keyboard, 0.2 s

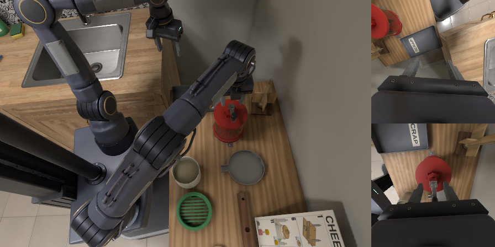R 92 658 416, 0 100 0, 100 0 3, 52. L -124 560 594, -1 100 1, -92 -1 39, 70. Base. Camera 886, -10 89 45, 99 11 0

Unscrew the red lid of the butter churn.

R> f21 L> d10 f22 s10 e20
